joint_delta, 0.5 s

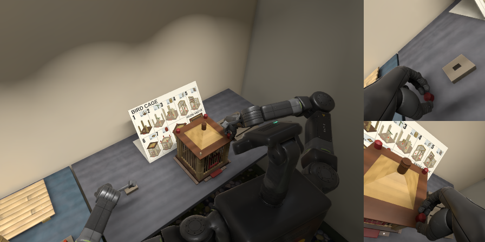R joints 109 46 -85 131 70 -95 88, 414 -139 217, 0 0 -100, 100 -9 0, 19, tips 15 29 125, 24 62 126, 6 64 126, -9 40 62, -21 39 56. L joints 76 88 -90 114 51 -48 53, 437 437 27, 0 0 -100, -98 -18 0, 20, tips 15 -29 124, 24 -65 125, 6 -63 125, -10 -40 66, -21 -39 59. Torso joints 244. Base. Camera -188 357 1013, 67 -29 -68, -42 -91 -2

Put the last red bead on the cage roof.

R500500500500500500500509t500496500i499506500m500505499r500500503l500500503 L492496496495488509508480t500497500i500504500m500504501r500500500l500500500
